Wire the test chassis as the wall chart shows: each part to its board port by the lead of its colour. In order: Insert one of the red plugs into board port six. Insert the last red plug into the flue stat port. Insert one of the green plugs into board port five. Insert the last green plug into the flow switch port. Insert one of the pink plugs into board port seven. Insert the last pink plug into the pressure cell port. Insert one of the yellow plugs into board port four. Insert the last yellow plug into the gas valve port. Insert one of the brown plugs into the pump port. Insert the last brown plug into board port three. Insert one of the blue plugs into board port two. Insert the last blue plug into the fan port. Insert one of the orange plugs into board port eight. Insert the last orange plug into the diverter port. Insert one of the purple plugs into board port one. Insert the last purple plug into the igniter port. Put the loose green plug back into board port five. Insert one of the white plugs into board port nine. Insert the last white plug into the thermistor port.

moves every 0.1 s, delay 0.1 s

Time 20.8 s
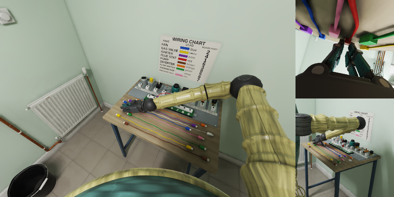C544 R459657393417547530466500406015e610576351

R500481500
R502470501500500499500
R504463502499500497500
R509466506497500494500
R514473510496501491500
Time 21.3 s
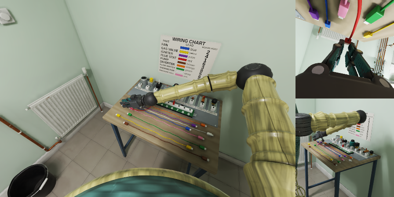C544 R460643394418549530465500406015e609562351

R516477511496501489500
R518480513496501488500
R520484514495501487500
R522485515494501486500
R523484517494501485500
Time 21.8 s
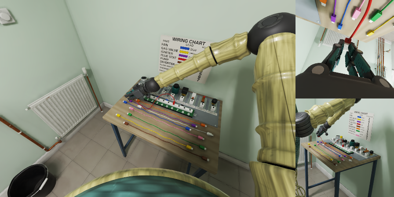C544 R471631401431568526464499407015e590514344

R528482520493502483500e432431472
R533481522492502480500e430442470
R538482526491502477500e422453471
R540484528491502476500e416467476
R540487528490502475500e419484483
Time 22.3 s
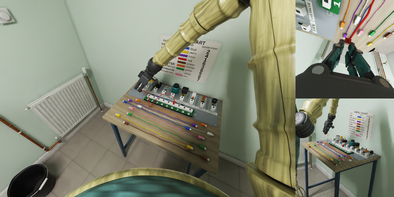C544 R490621414461591516461499408015e553486330

R541490528489502475500e427501492
R543494528489502475500
R542497528489501475500e452526510
R541500528489501475500e475534521
R541502528489502475500e494540528
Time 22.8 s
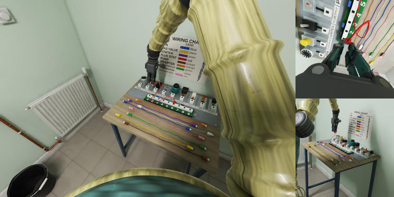C544 R513618429504600496457498410015e528494333

R543505528490502475500e498545530
R541508527490501476500e496551530
R531516521492501481500e498550527
R521527514494501486500e497546522
R512533507497500491500e496537516
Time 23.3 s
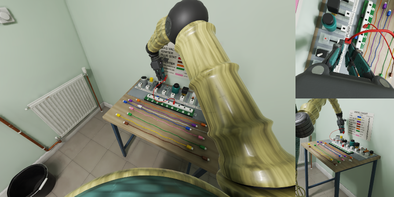C544 R531624441539590479454499411015e528519347

R505534502e495526510
R501529499e497518507
R499520499
R499511500
hold
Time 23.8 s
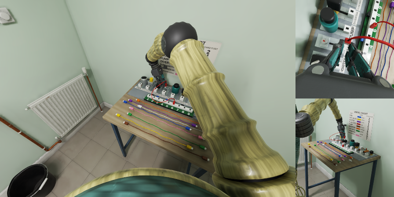C544 R533637442542588479454501411015e527528351

hold
R500500499
hold
R500502500
R498507501
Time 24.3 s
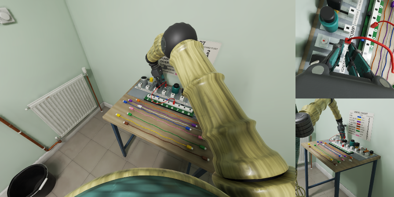C544 R533638442542588479454501411015e527529351

R497514503
R497519504
R498520503499500500500
R499517502
R500512501
